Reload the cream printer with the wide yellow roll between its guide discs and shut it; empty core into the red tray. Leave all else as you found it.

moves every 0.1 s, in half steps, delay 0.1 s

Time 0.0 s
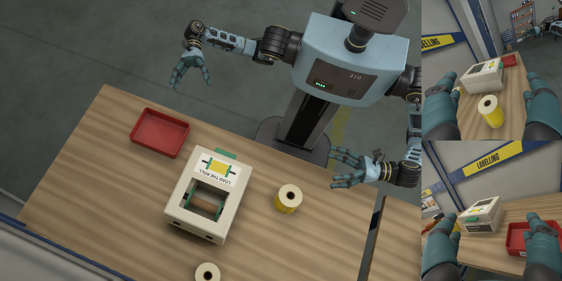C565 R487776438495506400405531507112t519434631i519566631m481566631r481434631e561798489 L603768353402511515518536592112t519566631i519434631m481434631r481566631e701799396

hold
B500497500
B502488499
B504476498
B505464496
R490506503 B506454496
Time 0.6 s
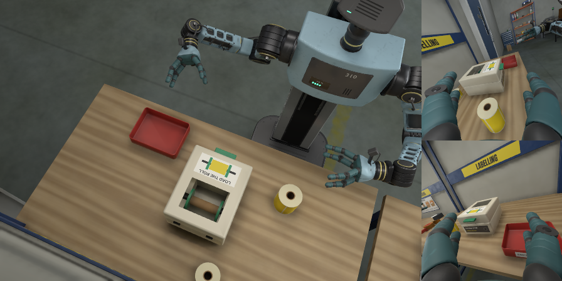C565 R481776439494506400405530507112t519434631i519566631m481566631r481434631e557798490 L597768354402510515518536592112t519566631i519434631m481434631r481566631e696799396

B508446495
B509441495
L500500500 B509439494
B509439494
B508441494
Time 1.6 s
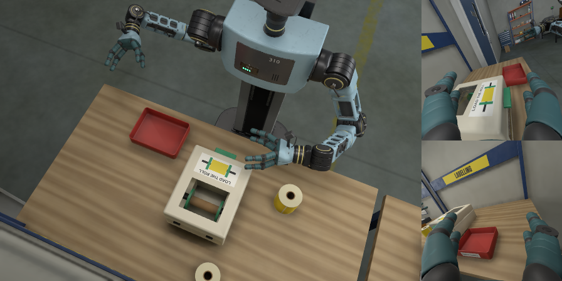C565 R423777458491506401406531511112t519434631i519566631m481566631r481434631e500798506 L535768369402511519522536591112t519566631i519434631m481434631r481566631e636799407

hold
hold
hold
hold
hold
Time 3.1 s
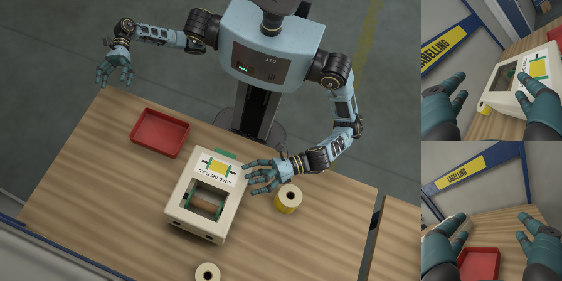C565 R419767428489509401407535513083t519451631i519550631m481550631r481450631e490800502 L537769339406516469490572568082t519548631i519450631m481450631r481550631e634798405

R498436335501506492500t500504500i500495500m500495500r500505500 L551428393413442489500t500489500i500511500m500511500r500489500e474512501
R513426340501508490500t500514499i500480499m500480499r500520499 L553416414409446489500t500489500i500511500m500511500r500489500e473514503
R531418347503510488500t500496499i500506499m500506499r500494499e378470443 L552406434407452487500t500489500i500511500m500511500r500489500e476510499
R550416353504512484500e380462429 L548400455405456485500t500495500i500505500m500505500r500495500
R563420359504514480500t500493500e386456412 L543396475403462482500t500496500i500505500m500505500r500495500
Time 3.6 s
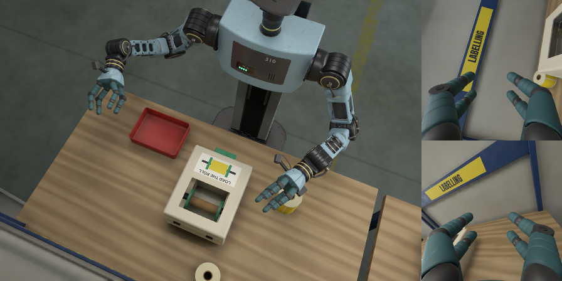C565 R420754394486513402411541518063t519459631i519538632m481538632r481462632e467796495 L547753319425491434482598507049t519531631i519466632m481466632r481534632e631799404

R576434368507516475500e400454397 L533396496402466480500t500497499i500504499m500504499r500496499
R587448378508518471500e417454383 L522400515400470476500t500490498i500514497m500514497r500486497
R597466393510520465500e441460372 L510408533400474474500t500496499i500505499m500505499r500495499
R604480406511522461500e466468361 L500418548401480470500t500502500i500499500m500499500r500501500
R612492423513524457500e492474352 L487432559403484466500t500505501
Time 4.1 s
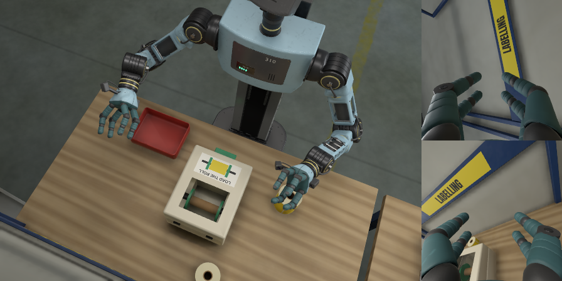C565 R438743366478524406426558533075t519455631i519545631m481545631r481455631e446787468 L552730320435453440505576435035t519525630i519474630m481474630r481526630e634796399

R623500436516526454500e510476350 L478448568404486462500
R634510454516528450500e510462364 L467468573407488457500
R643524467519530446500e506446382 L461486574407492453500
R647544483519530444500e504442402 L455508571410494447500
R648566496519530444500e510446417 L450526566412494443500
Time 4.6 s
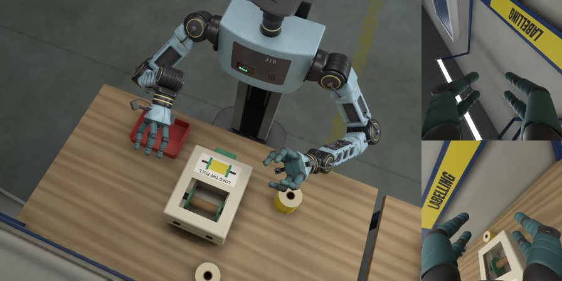C565 R465747355472545415459574553075t519455631i519546631m481545631r481455631e447779441 L545724335423445469526516405042t519529631i519471631m481471631r481529631e645785392

R646584506519530444500e515458429 L449548558415494439500
R645594513519528446500e522464438 L450564548419494436500
R644598525518526448500e527470443 L456582535422494430500
R642596539518524450500e529472447 L463596520426492427500
R636590561517520456500e528472453 L476608501429490423500
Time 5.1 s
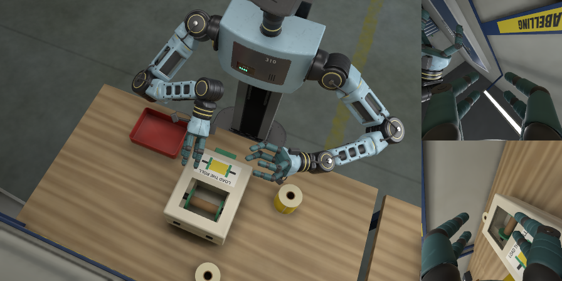C565 R495765358476564427499575566075t519455631i519546631m481545631r481455631e451771428 L534738344404473490523450416042t519529631i519471631m481471631r481529631e654766385

R627586580515518461500e523472458 L490616485433488419500
R607584597511512473500e514470469 L506616466439484420500
R588586607508506481500e507470477 L522612454445482423500
R558568590e502476486 L539606442449480421500
R530542556e503484492 L555606430450476417500
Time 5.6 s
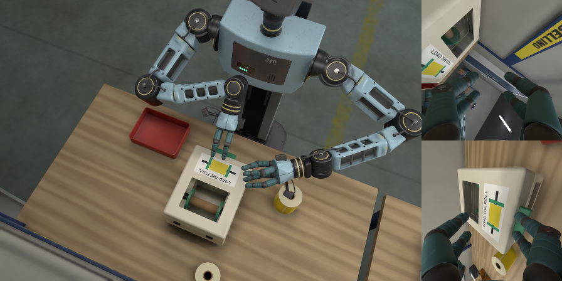C565 R516781374481571433518570569075t519455631i519546631m481545631r481455631e454766422 L533760339403517484495417444042t519529631i519471631m481471631r481529631e656749380

L573598414450470413500
L588588402452466414500
L576560419462470431500
R500500504502500498500 L550532450477480457500
hold
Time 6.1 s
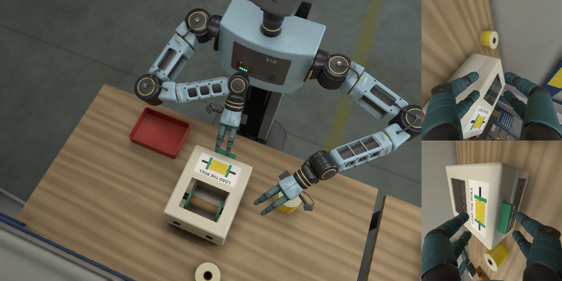C565 R518785379482573434519569570075t519455631i519546631m481545631r481455631e454764421 L549779322429555457457417466042t519529631i519471631m481471631r481529631e657743380

hold
hold
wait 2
L498498504
L497498506
R500498504 L497496506
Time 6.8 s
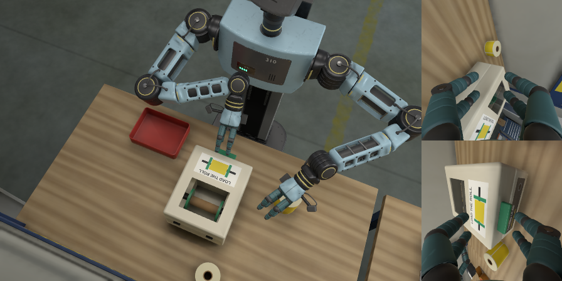C565 R518785379482573434519568571075t519455631i519546631m481545631r481455631e454765421 L550780321433557453453418467042t519529631i519471631m481471631r481529631e656743379

L497498506
hold
L498498504
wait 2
R497528496e489490505
R495556487e481478506
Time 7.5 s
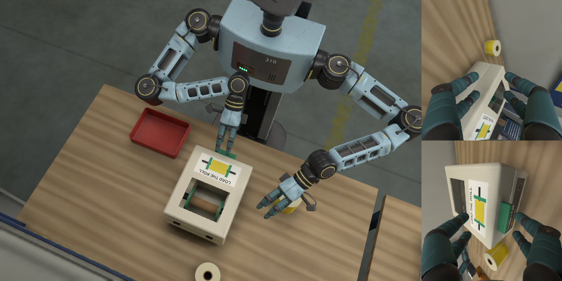C565 R518785379482573434519568571075t519455631i519546631m481545631r481455631e454765421 L550780321433558453453418467042t519529631i519471631m481471631r481529631e656743379

R489566476e477468505
R486556468e480462502
R482528464500500500500e482456498
R484500466e487448494
R487470474e487440492
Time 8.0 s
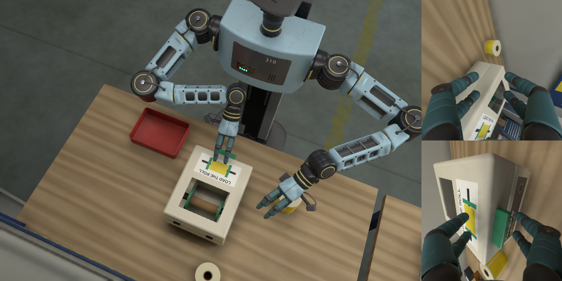C565 R516795374482573434519568571075t519455631i519546631m481545631r481455631e451759421 L550780321433558453453418467042t519529631i519471631m481471631r481529631e656743379

R490446483e491444493
R492418485e491448495
R490392481i500492501m500496500e493442495
R485378472e497444496
R480370461i500494500e498438496
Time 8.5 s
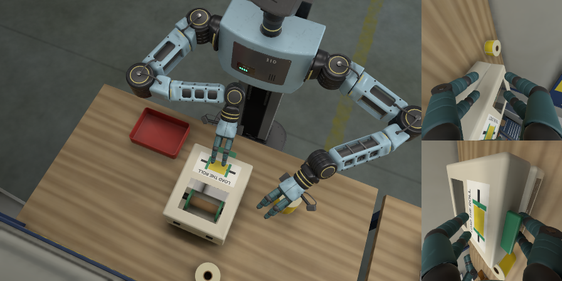C565 R514784369482573434519568571079t519455631i519550631m481547631r481455631e449747420 L550780321433557453453418467042t519529631i519471631m481471631r481529631e656743379

R476366451496498502500i500493500
R473368442494496501500
R470374434492494501500i500494501
R467380425490492503500i500494501
R463388419486490502500
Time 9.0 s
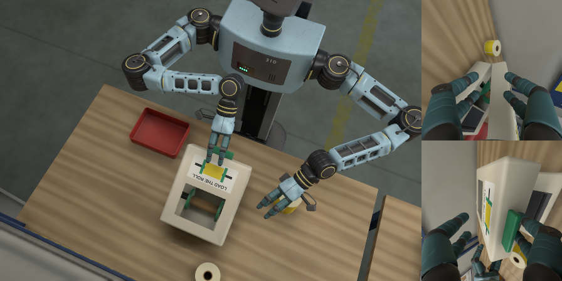C565 R510758358483572433518569570076t519455631i519546631m481545631r481455631e448735420 L550780321433557453453418467042t519529631i519471631m481471631r481529631e656743379

R458396412483490504500
R455406404481490504500
R454414398481488504500
R451426391481488504500
R447436385479488504500
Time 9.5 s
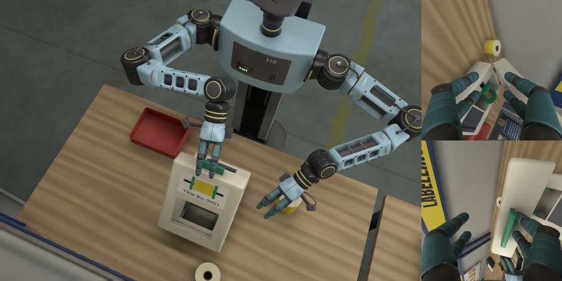C565 R502737339487565425512576564074t519455631i519545631m481545631r481455631e449729420 L550780321433557453453418467042t519529631i519471631m481471631r481529631e656743379

R444448380479488504500
R442460378479488504500i500497500
R442474376480488502500
R447486387482490502500t500506500i500499500m500493500r500506500
R476500451494498499500t500512500i500501500m500488500r500512500
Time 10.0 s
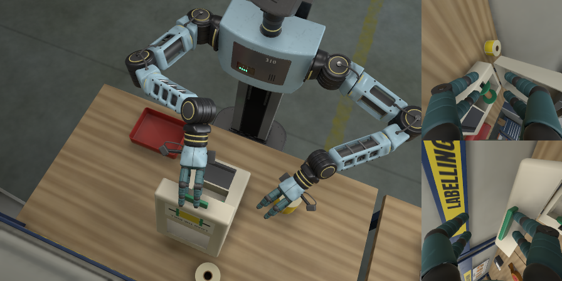C565 R491726314493556417505583555073t519455631i519543631m481545631r481455631e454728416 L550780321433558453453418467042t519529631i519471631m481471631r481529631e656743379

R509514527510506497500t500507500i500500499m500494500r500507500
R534526583523512495500t500507499i500485499m500488499r500512499
R542538602529514493500t500503500i500496500m500496500r500504500
R539556595531514492500t500503500i500495500r500503500
R533576580533514492500t500505499i500492499m500493499r500508499
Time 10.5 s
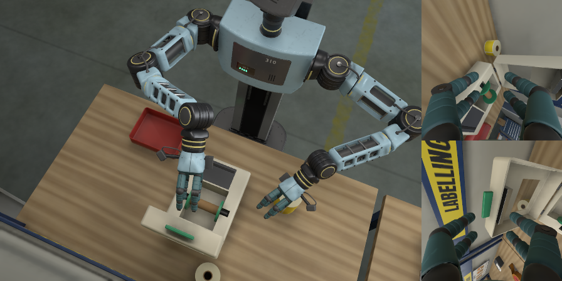C565 R492729316492561421509580560054t519466631i519536631m481533631r481467631e455728416 L550780321433557453453418467042t519529631i519471631m481471631r481529631e656743379

R524596565533514492500t500514498i500478496m500479496r500521496
R520608555535516492500t500499500i500498500m500501500r500499500
R515618546533516492500m500507501
R513624540533514492500
R510628535533514494500
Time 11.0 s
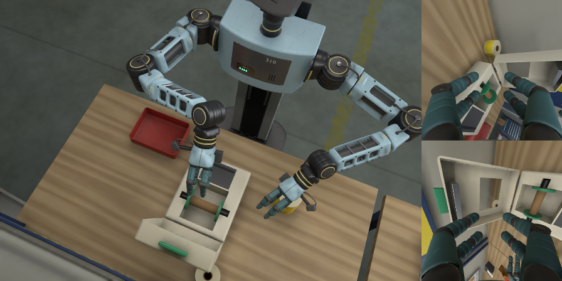C565 R497748329488577437520564575043t519470631i519528630m481527630r481473630e454732416 L550780321433558453453418467042t519529631i519471631m481471631r481529631e656743379

R508628533533514494500
R508628533533514494500
R508628533531514492500
R508628533531514492500
R506622533529514491500
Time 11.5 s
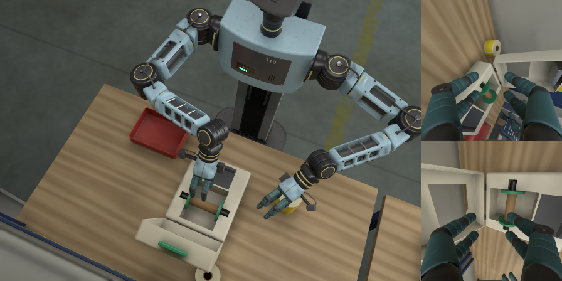C565 R499774336487590458530544584050t519467631i519533631m481533631r481468631e455742414 L550780321433558453453418467042t519529631i519471631m481471631r481529631e656743379

R505588525521510494500
hold
hold
R500502504502500500500
hold
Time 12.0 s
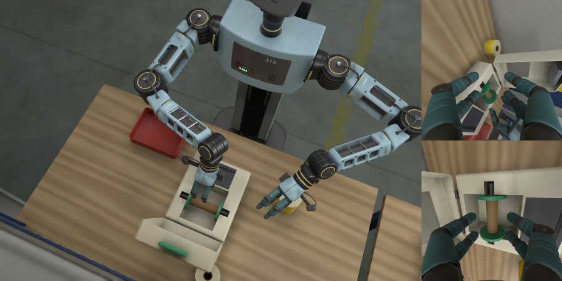C565 R500791340488595471537531587050t519467631i519533631m481533631r481468631e457749414 L550780321433557453453418467042t519529631i519471631m481471631r481529631e656743379

hold
hold
hold
R495532491
R492564481
R489584476
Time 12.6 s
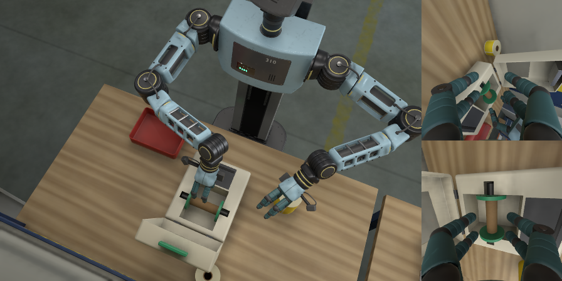C565 R500792340488595472537531587050t519467631i519533631m481533631r481468631e457749414 L550780321433557453453418467042t519529631i519471631m481471631r481529631e656743379

R489582476t500505500i500495500m500495500r500505500
R490572481
R492560485t500505500i500495500m500495500
R493540491t500505500i500495500m500495500r500505500
Rt500504500i500495500m500495500r500505500
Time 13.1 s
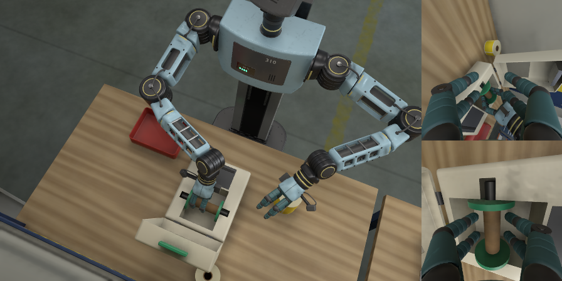C565 R498808335488595472537531588041t519471631i519529631m481529631r481471631e460755413 L550780321433558453453418467042t519529631i519471631m481471631r481529631e656743379

Rt500504500i500495500m500495500
Rt500504500i500495500m500495500r500505500
Rt500504500i500495500m500495500r500504500
Rt500504500i500495500m500495500r500504500
R500486502t500502499i500496499m500496499r500504499
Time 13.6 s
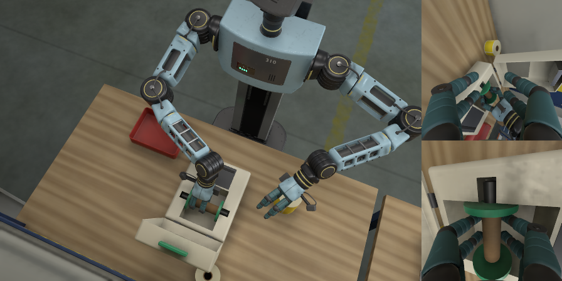C565 R498811334488595472537531587029t519477631i519522631m481523631r481477631e461756413 L550780321433557453453418467042t519529631i519471631m481471631r481529631e656743379

R500466502t500507498i500489497m500489497r500511497
R500440502t500511496i500482493m500482493r500518493 L484496518500494500500
R500418504502500498500t500512496i500481492m500480492r500519493 L456488545500484500500
R500404514506504497500 L431480570500474498500
R500398530511510495500i500482493 L416474582500468498500
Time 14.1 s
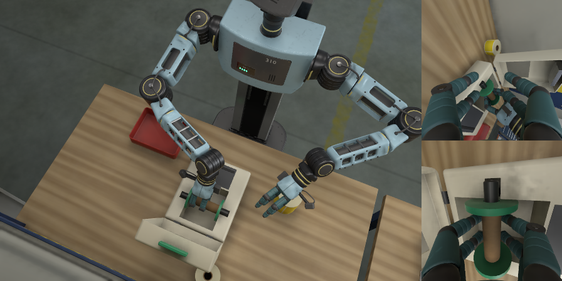C565 R498803334488595472537531588026t519479630i519521631m481521631r481479631e460753413 L548780323434558452454418465042t519529631i519471631m481471631r481529631e655743378

R500398554513520493500 L411472588500466500500
R501400579515528492500 L411470590500466502500
R501418579513528492500 L411470590500466502500
R501448555 L411470590500466500500
R499476528 L426476576500472500500
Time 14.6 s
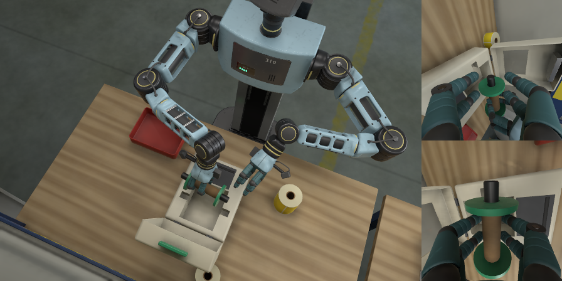C565 R498783344489598481550522584026t519479630i519521631m481521631r481479631e456746413 L530775340447559438462419455042t519529631i519471631m481471631r481529631e635748363

L454486549498482498500
R500498504502502500500
L497496510
hold
hold
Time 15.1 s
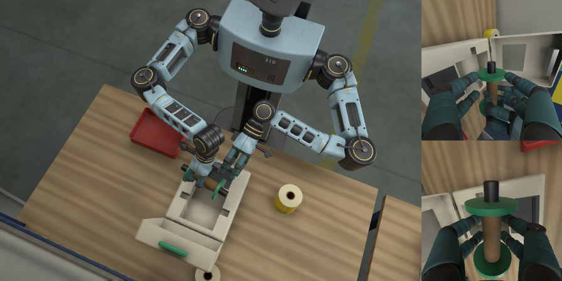C565 R498780348489598484553520582026t519479630i519521631m481521631r481479631e456745414 L521772350456558432468419451042t519529631i519471631m481471631r481529631e615749357

hold
L488516482502500502500
L478532465503500504500
R502498502 L471542454
L471542454t500495500i500504500m500504500r500496500e494510501
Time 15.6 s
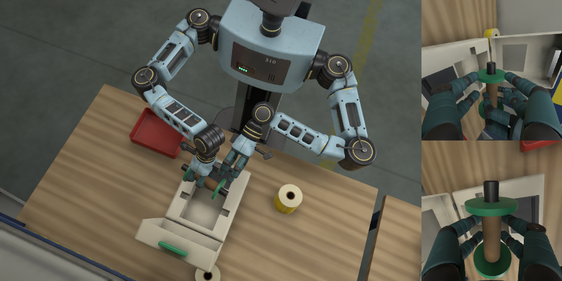C565 R498780348489598484554519582026t519479630i519521631m481521631r481479631e456745414 L519774346455559433469419450042t519529631i519471631m481471631r481529631e614751357

L473538458
L476532465t500495500i500504500m500504500r500496500
L483522478t500495500i500504500m500504500r500496500
L491512489500500500500t500495500i500504500m500504500r500496500
Lt500495500i500504500m500504500r500496500
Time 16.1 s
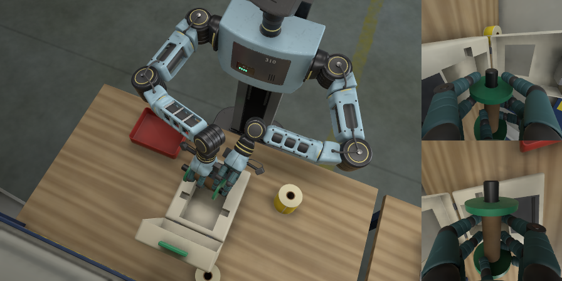C565 R498780348489598484554519582026t519479630i519521631m481521631r481479631e456745414 L514781339455559433469419450031t519523631i519475631m481475631r481525631e613753357

Lt500495500i500504500m500504500r500501500
Lt500495500i500504500m500499500
Lt500495500i500504500r500501500
Lt500501500i500504500
L502498502t500499499i500500501m500501500
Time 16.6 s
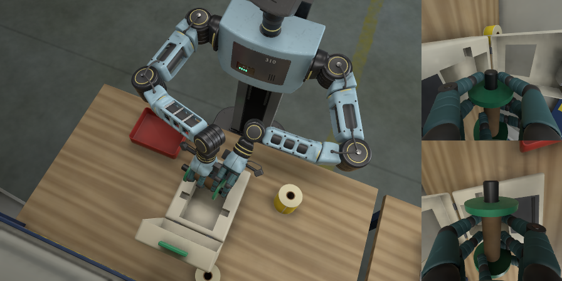C565 R498781348489598484554519582026t519479630i519521631m481521631r481479631e456745414 L514782338455559433469419450019t519516631i519481631m481476631r481525631e612753357

Lt500495498i500505499m500506499r500494499
Lt500491497i500509497m500511497r500489497
Lt500490496i500512495m500513496r500487496
Lt500491497i500512495r500489497
L502500502
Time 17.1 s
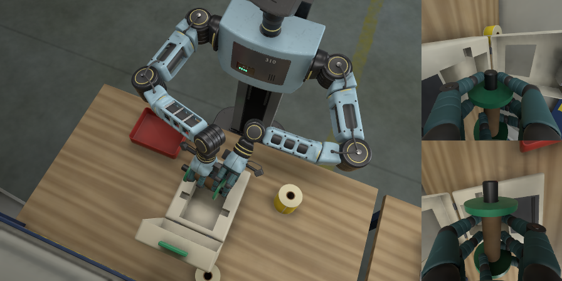C565 R498780348489598484553519582026t519479630i519521631m481521631r481479631e456745414 L514782338455559433469419450017t519515630i519482631m481478630r481522630e613753357

hold
hold
L508498497
L517498492
L524498489
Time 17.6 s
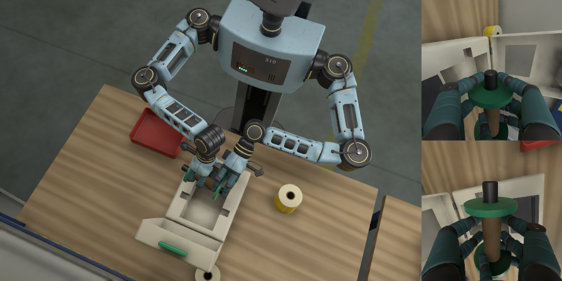C565 R498780348489598484553519582026t518479630i519521631m481521631r481479631e456745414 L514782338455559433469419450017t519515631i519482630m481479630r481522630e613753357

L526500487
L519500490
hold
Lt500492497i500512496m500505499r500496499
hold
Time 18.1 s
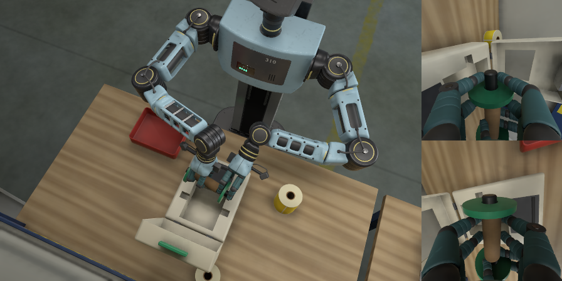C565 R498780348489598484553519582026t519479630i519521631m481521631r481479631e456745414 L518782336455559433469419450017t519515631i519482630m481483630r481517629e617753358

hold
Rt500505499i500491497m500490497r500509497 Lt500484493i500522490m500516493r500487495
Rt500501500i500499500m500499500r500501500 Lt500476487i500534480m500529485r500474487
R502496504t500498500i500502500m500502500r500498500 Lt500473485i500538476m500533481r500471484
R500490504498498498500t500496500i500504500m500504500r500496500
R498470504492494487500t500489500i500511500m500511500r500489500 L500498502i500538475
R496446503483488474500t500476500i500523500m500523500r500477500
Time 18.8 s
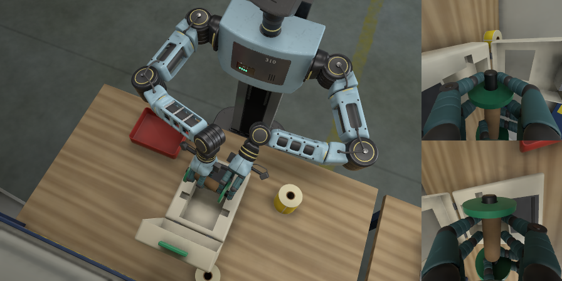C565 R498780348490598484553519582031t519476631i519523631m481524631r481477631e456744414 L518782336455559433469419450015t519514630i519483630m481484629r481515629e617753358

R496426503476484465500t500477500i500524500m500524500r500476500 L500498502503500504500
R496416503474482463500 L500498502505500509500
R489420509472482462500t500494500 L502498502508500515500
R480432514473482460500 L502498502510500517500
R472446519473482460500 L502498500512500518500
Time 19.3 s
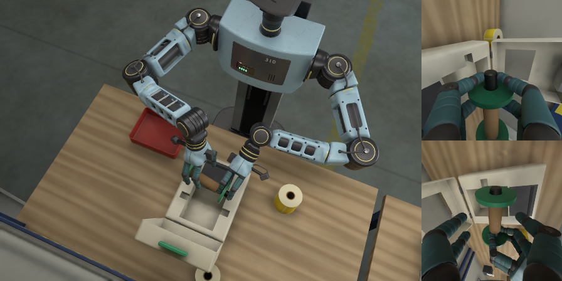C565 R498766348513594470549521585081t519451631i519548631m481548631r481452631e447744421 L518782336453559434472419448015t519514630i519483630m481484629r481515629e619753358

R467458522473482460500 L502498502512500518500
R463468526473482460500 L502498502512500520500
R460478527475482461500 L502498500512500520500
R458492527475482461500 L502500500512500520500
R461506525475482461500 L502498500512500520500
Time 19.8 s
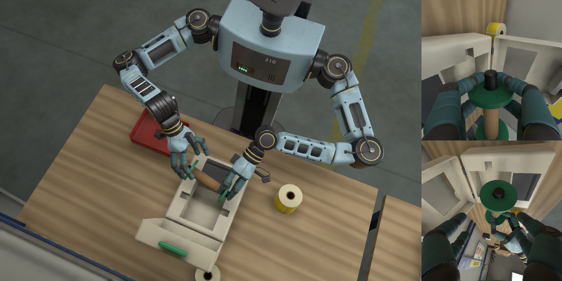C565 R491757352546577455544524587083t519450631i519549631m481550631r481451631e436753439 L518782336445557440484421440015t519514630i519483630m481484629r481515629e625755360

R463520524472482462500 L502498502512500518500
R467528520472482462500 L504498502512500518500
R476536515473482460500 L504498500512500518500
R482540512474484463500 L502500500510500517500
R491530507483490474500 L502500500507500513500
